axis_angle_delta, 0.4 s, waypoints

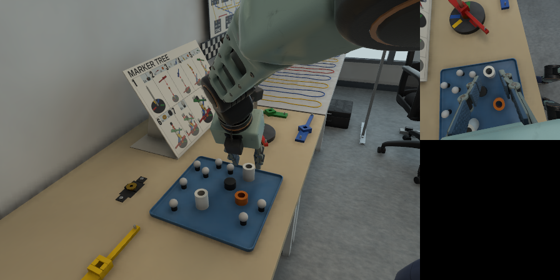R 481 -17 88, 15 -48 -86, -95 -30 0, 45. Base. Camera 188 477 491, 54 -66 -51, -79 -61 -5

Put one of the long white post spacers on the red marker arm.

position: 0.9 -2.2 -3.9; rotation: 0.91 0.11 0.40 0.3
base: 0.0 0.0 0.0
